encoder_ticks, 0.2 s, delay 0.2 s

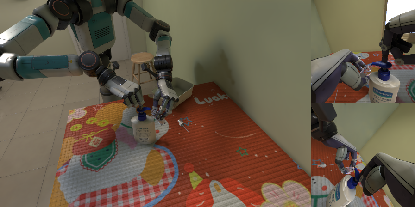R joints 38 78 -46 121 25 -46 63, 541 -331 934, 37 0 -93, 93 0 37, 0, tips 21 45 80, 18 51 120, 6 37 87, -9 31 78, -19 32 71. L joints 70 -2 -82 61 57 -24 51, 589 -292 888, -10 -64 -76, -88 42 -24, 21, tips 14 -29 121, 23 -65 123, 5 -66 122, -8 -29 64, -17 -31 56. Torso joints 379. Camera 834 -674 1319, -42 64 -64, 86 51 -6
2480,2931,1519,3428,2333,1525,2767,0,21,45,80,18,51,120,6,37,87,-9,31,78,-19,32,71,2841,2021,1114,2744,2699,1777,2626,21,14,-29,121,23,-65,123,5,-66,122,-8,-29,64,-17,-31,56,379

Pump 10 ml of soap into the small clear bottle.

2483,2928,1519,3427,2345,1519,2756,0,22,45,81,18,47,118,6,37,87,-8,31,78,-19,32,71,2842,2021,1113,2743,2701,1778,2625,6,17,-55,110,21,-50,118,5,-51,116,-8,-29,63,-16,-31,57,379
